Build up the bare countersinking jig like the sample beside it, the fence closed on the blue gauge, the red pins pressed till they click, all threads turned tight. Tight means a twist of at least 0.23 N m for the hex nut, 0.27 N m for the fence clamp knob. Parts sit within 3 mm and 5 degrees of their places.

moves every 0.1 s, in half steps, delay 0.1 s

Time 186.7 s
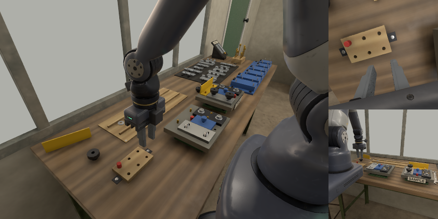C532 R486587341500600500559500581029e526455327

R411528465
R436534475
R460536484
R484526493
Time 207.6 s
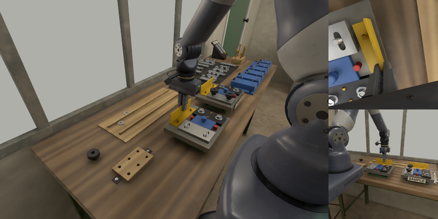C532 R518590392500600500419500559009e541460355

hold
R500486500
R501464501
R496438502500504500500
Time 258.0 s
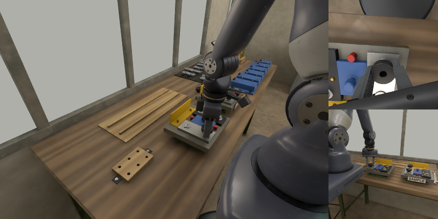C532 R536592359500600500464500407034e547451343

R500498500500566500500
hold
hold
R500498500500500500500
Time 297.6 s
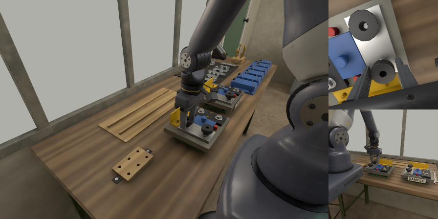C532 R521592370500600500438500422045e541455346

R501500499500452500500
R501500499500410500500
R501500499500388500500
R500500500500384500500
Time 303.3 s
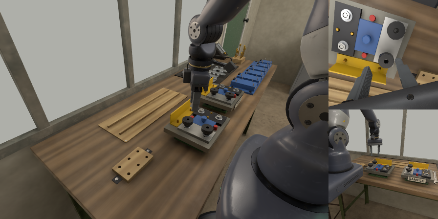C532 R526571371499600500498500400045e554446331

R538442509499468499500
R533462506500472500500
R524482504500480500500
R513494501
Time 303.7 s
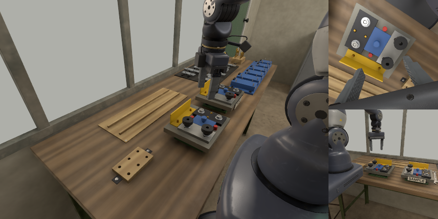C532 R534560372499600500520500402077e563443321

R504498501
R501500501501498499500
hold
R500500500500500500500
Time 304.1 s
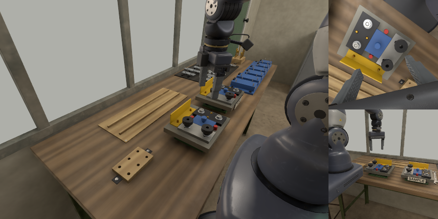C532 R535560372500600500523500403080e564443320

hold
hold
hold
hold
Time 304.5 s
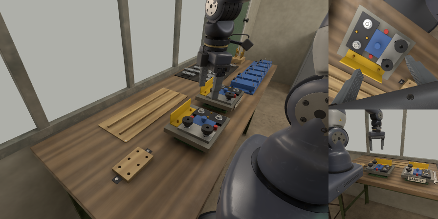C532 R535560372500600500523500403080e564443320

hold
hold
hold
hold
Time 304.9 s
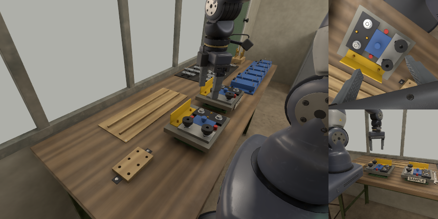C532 R535560372500600500523500403080e564443320

done
